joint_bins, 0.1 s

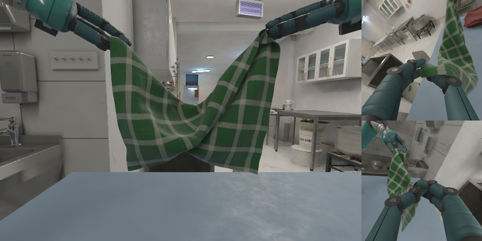R joints 70 74 -41 87 143 -48 18, 571 -185 1243, 40 89 -22, 88 -31 35, 0, tips 0 1 143, 12 0 144, -12 5 147. L joints 59 47 -10 102 77 -65 47, 582 123 1217, 60 -72 -34, -74 -34 -58, 0, tips 0 7 146, 12 -1 147, -12 -5 147. Torso joints 488. Base. Head 0 7. Camera 201 0 1108, 99 0 -12, 0 -100 0

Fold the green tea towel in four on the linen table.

123 125 129 128 129 131 127 0 128 128 128 128 128 128 128 128 128 133 130 125 128 125 124 131 0 128 128 128 128 128 128 128 128 128 129 128 128 128 128 128
